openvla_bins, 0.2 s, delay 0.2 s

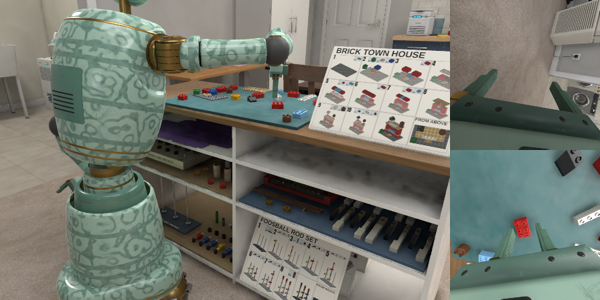R 203 -230 1425, 0 94 35, 14 -35 93, 43. L -723 236 1601, -76 59 27, -59 -80 11, 110. Base. Camera 1148, -1 -93 -36

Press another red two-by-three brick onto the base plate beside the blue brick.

128 128 128 128 128 128 100 128 128 128 128 128 128 255 128 128 128
